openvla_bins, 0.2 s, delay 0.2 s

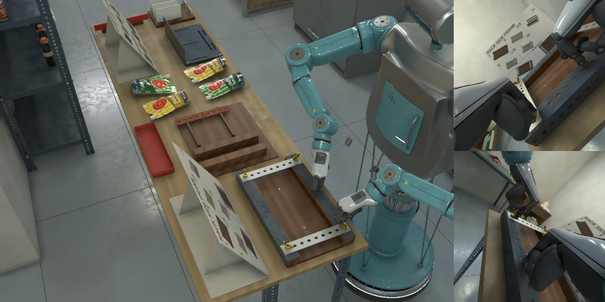R 310 132 1665, -2 82 57, -30 53 -79, 0, tips 21 44 80, 17 48 124, 6 44 75. L 365 223 1557, -14 74 65, 94 -10 31, 0, tips 21 -44 80, 17 -48 125, 6 -44 75. Base. Camera 2178, -3 -71 -70

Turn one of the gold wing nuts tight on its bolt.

128 128 128 128 128 128 0 128 128 128 128 128 128 128 128 128 133 130 125 128 128 128 0 128 128 128 128 128 128 128 128 128 128 128 128
